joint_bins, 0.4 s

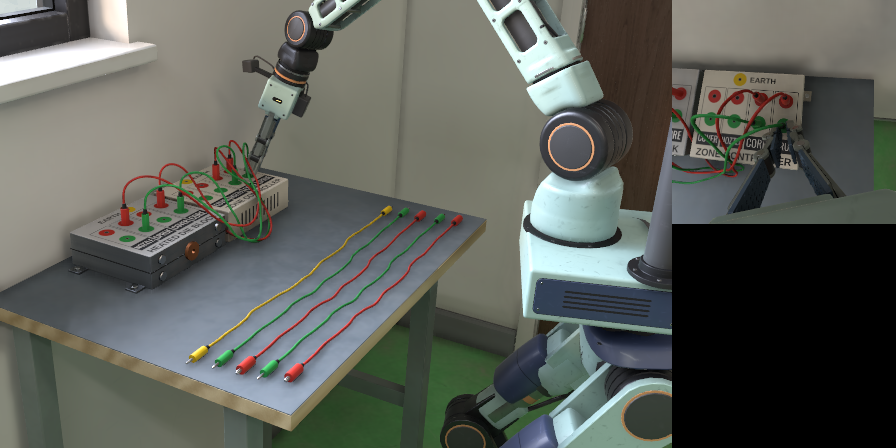R joints 30 35 4 94 12 32 -36, 607 -239 90, 37 -1 -93, 1 -100 2, 11. Torso joints 288. Base. Camera 200 1249 640, 15 -90 -40, -98 -18 3

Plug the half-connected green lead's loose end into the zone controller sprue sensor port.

129 128 129 128 129 127 127 48 128 128 128 128
